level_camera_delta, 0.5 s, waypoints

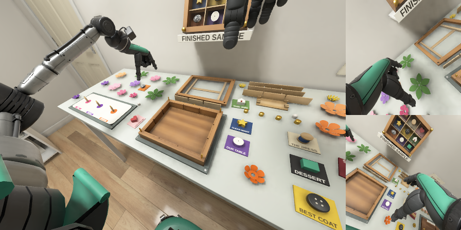R 91 36 206, 0 100 0, 50 0 87, 96, tips 15 -12 123, 21 106 124, 4 106 125, -13 107 122, -28 104 102. L -153 213 535, 1 100 -1, -58 0 -82, 72, tips 15 12 123, 16 -106 124, 6 -44 75, -10 -40 66, -21 -39 59. Base. Head 31 30. Camera 1165, -10 69 72, 99 15 0

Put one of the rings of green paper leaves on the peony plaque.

R500500500501500500500 L500535501500500500488t500490501i500510501m500500500r500500500l499500501 B500500500
